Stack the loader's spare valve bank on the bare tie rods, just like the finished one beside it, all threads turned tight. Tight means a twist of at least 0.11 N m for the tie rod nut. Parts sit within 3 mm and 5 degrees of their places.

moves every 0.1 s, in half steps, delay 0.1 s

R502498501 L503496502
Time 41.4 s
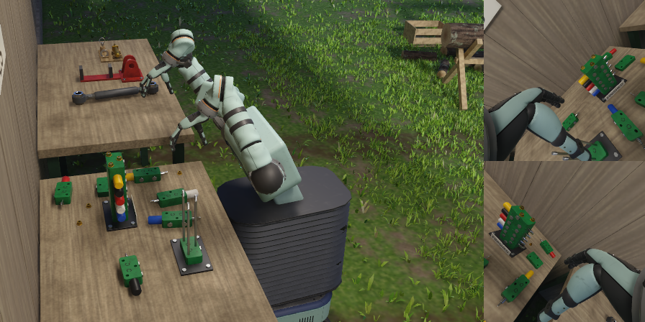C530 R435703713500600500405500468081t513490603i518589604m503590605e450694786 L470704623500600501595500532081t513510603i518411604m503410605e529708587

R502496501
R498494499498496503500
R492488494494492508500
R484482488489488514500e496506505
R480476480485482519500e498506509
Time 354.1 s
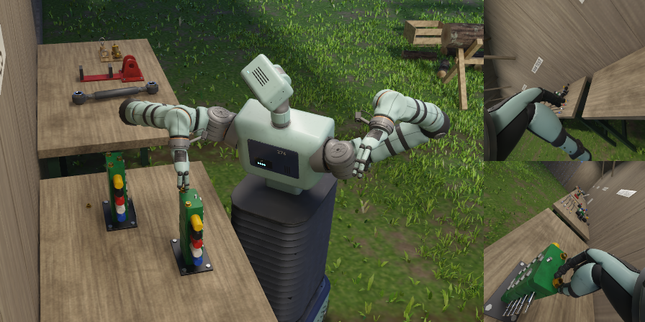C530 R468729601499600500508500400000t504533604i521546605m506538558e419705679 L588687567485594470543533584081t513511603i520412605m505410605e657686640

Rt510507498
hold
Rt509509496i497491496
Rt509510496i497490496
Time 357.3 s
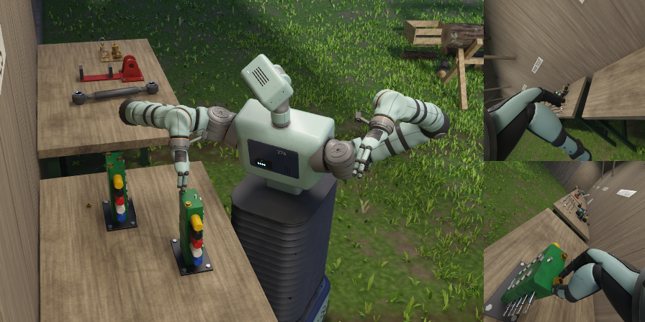C530 R468729601499600500508500400008t513526604i513554606m506538558e419705679 L588687567485594470543533584081t513511603i520412605m505410605e657686640

Rt489504500i510496500
Rt492506500i508494500
Rt499508499i502493499
Rt506510498i497490497
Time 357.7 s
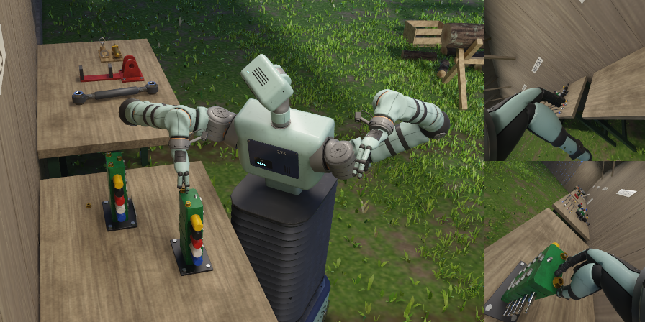C530 R468729601499600500508500400002t502529605i523550606m506538558e419705679 L588687567485594470543533584081t513511603i520412605m505410605e657686640

Rt509512498i494488496
Rt510507499i495492497
hold
Rt510507498i497493497
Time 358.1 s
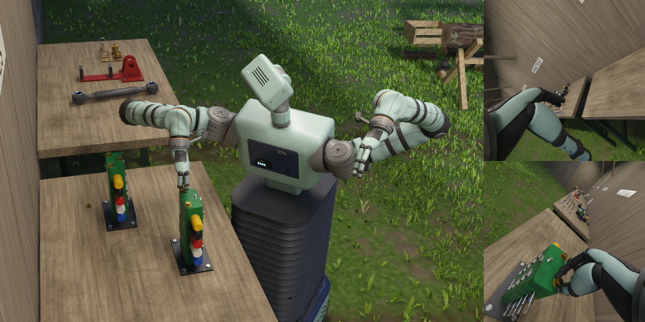C530 R468729601499600500508500400000t505532604i519547606m506538558e419705679 L588687567485594470543533584081t513511603i520412605m505410605e657686640

Rt510509497
Rt509510496i497491496
Rt509511496
Ri498489496
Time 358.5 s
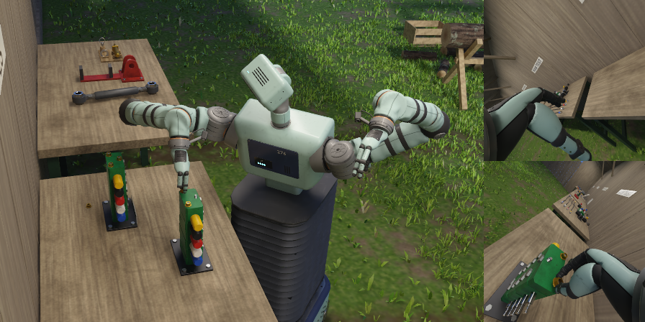C530 R468729601499600500508500400001t509530605i516549606m506538558e419705679 L588687567485594470543533584081t513511603i520412605m505410605e657686640

Rt507512495
hold
Rt502499500i499501500
Rt502496500i499504500
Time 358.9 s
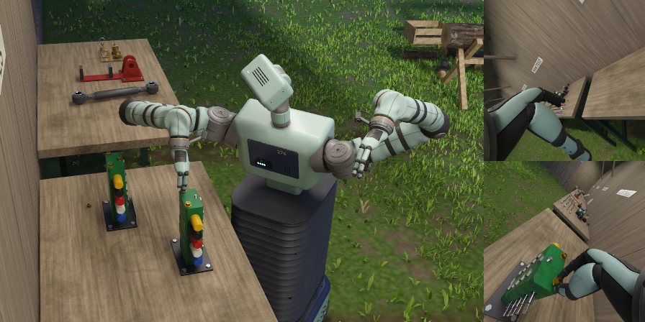C530 R468729601499600499508500400002t512530604i514550606m506538558e419705679 L588687567485594470543533584081t513511603i520412605m505410605e657686640

Rt501495500i498505500
Rt498497500i501503500
Rt493500500i506500500
Rt490503500i510497500
